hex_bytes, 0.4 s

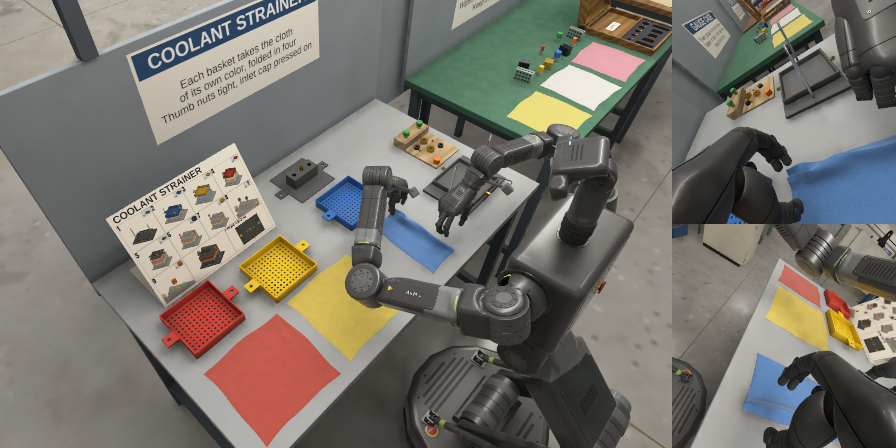R 356 1101 958, 2 100 -6, -83 -2 -56, 53, tips 15 14 124, 23 81 126, 6 84 125, -10 40 66, -21 39 60. L 192 1097 1041, 6 100 -2, -50 1 -87, 41, tips 15 -19 124, 24 -75 125, 7 -75 125, -10 -40 66, -21 -40 59. Base. Camera 1188, 0 75 66, 100 0 0

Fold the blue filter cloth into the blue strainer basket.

7318307EA7C08C2A9D8B58068227FA8007CA7FA7FF7C27FA8008008008008008008649B87ED8438B8565930800800800800800800800800800800800800800800800800800800
